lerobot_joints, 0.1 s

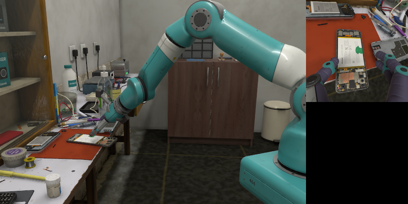R joints 49 51 91 23 -15 58, 445 -475 56, 44 -63 -64, -64 -72 27, 66, tips 0 -40 123, 10 40 123, -10 40 123. Torso joints 435. Camera 592 433 369, -34 -91 -25, -94 35 -1
{"j1.pos": 49.4, "j2.pos": 50.9, "j3.pos": 91.2, "j4.pos": 22.8, "j5.pos": -14.9, "j6.pos": 58.4, "grip.pos": 62, "thumb_x.pos": 0.0, "thumb_y.pos": -40.2, "thumb_z.pos": 122.5, "index_x.pos": 9.7, "index_y.pos": 39.8, "index_z.pos": 123.1, "middle_x.pos": -9.7, "middle_y.pos": 39.8, "middle_z.pos": 123.2, "t1.pos": 434.6}

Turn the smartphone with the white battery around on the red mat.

{"j1.pos": 50.1, "j2.pos": 52.7, "j3.pos": 83.9, "j4.pos": 25.5, "j5.pos": -5.4, "j6.pos": 50.4, "grip.pos": 59, "thumb_x.pos": 0.0, "thumb_y.pos": -38.2, "thumb_z.pos": 122.5, "index_x.pos": 9.7, "index_y.pos": 36.8, "index_z.pos": 123.1, "middle_x.pos": -9.7, "middle_y.pos": 36.8, "middle_z.pos": 123.2, "t1.pos": 434.6}
